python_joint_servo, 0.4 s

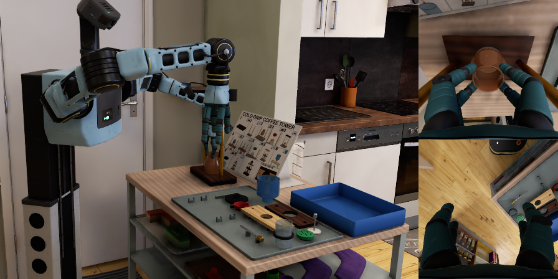R joints 122 40 -108 80 113 -98 -53, 524 -231 1214, 0 0 -100, 0 100 0, 112, tips 19 -66 131, 19 66 131, -19 66 131, -19 -66 131. L joints 92 94 -112 85 -88 70 -62, 356 581 934, -1 -1 -100, 60 -80 0, 35, tips 19 25 130, 19 -26 131, -19 -26 131, -19 26 131. Torso joints 783. Base. Camera 775 -1520 1509, -20 95 -23, 98 21 3
right.servo_j([2.130, 0.702, -1.887, 1.392, 1.972, -1.704, -0.922])
right.gripper.move(0.112)
right.move_thumb(0.019, -0.066, 0.131)
right.move_index(0.019, 0.066, 0.131)
right.move_middle(-0.019, 0.066, 0.131)
right.move_ring(-0.019, -0.066, 0.131)
left.servo_j([1.600, 1.639, -1.956, 1.491, -1.532, 1.225, -1.082])
left.gripper.move(0.035)
left.move_thumb(0.019, 0.025, 0.130)
left.move_index(0.019, -0.026, 0.131)
left.move_middle(-0.019, -0.026, 0.131)
left.move_ring(-0.019, 0.026, 0.131)
torso.move(0.783)
base.move(0.000, 0.000, 0.000)

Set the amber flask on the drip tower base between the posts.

right.servo_j([2.129, 0.700, -1.887, 1.389, 1.972, -1.704, -0.922])
left.servo_j([1.591, 1.631, -1.962, 1.483, -1.527, 1.209, -1.084])
left.gripper.move(0.020)
left.move_thumb(0.018, 0.019, 0.129)
left.move_index(0.020, -0.016, 0.128)
left.move_middle(-0.018, -0.016, 0.128)
left.move_ring(-0.018, 0.016, 0.128)
